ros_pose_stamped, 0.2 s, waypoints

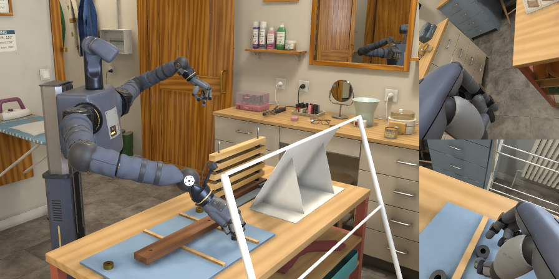R 653 -426 45, 21 38 -90, 88 -48 0, 19, tips 15 23 124, 15 70 125, 6 43 75, -10 40 66, -22 39 59. L 422 430 274, 3 0 -100, -100 3 -3, 0, tips 21 -44 80, 17 -47 124, 6 -44 74, -10 -40 66, -22 -39 60. Base. Camera 760 -1720 687, -14 96 -26, 99 14 0
right_pose: {position: {x: 0.6534, y: -0.4263, z: 0.0451}, orientation: {x: -0.838, y: -0.497, z: -0.193, w: 0.113}}
right_gripper: {position: 0.0191}
right_thumb: {thumb_x: 0.0151, thumb_y: 0.0227, thumb_z: 0.1244}
right_index: {index_x: 0.0152, index_y: 0.0702, index_z: 0.1253}
right_middle: {middle_x: 0.0061, middle_y: 0.0434, middle_z: 0.0745}
right_ring: {ring_x: -0.0099, ring_y: 0.0401, ring_z: 0.0659}
right_little: {little_x: -0.0217, little_y: 0.0392, little_z: 0.0594}
left_pose: {position: {x: 0.4224, y: 0.4301, z: 0.2739}, orientation: {x: -0.698, y: 0.716, z: -0.012, w: 0.010}}
left_gripper: {position: 0.0000}
left_thumb: {thumb_x: 0.0209, thumb_y: -0.0443, thumb_z: 0.0804}
left_index: {index_x: 0.0173, index_y: -0.0473, index_z: 0.1244}
left_middle: {middle_x: 0.0061, middle_y: -0.0438, middle_z: 0.0743}
left_ring: {ring_x: -0.0103, ring_y: -0.0403, ring_z: 0.0663}
left_little: {little_x: -0.0222, little_y: -0.0391, little_z: 0.0596}
base: {forward: 0.0000, left: 0.0000, turn_left: 0.000}

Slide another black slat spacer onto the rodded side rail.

right_pose: {position: {x: 0.6538, y: -0.4264, z: 0.0439}, orientation: {x: -0.839, y: -0.497, z: -0.193, w: 0.113}}
right_gripper: {position: 0.0193}
right_thumb: {thumb_x: 0.0154, thumb_y: 0.0225, thumb_z: 0.1246}
right_index: {index_x: 0.0150, index_y: 0.0705, index_z: 0.1253}
right_middle: {middle_x: 0.0061, middle_y: 0.0434, middle_z: 0.0746}
right_ring: {ring_x: -0.0099, ring_y: 0.0402, ring_z: 0.0658}
right_little: {little_x: -0.0215, little_y: 0.0392, little_z: 0.0595}
left_pose: {position: {x: 0.4225, y: 0.4301, z: 0.2738}, orientation: {x: -0.698, y: 0.716, z: -0.012, w: 0.010}}
left_thumb: {thumb_x: 0.0209, thumb_y: -0.0438, thumb_z: 0.0803}
left_index: {index_x: 0.0165, index_y: -0.0485, index_z: 0.1248}
left_middle: {middle_x: 0.0063, middle_y: -0.0431, middle_z: 0.0749}
left_ring: {ring_x: -0.0103, ring_y: -0.0404, ring_z: 0.0662}
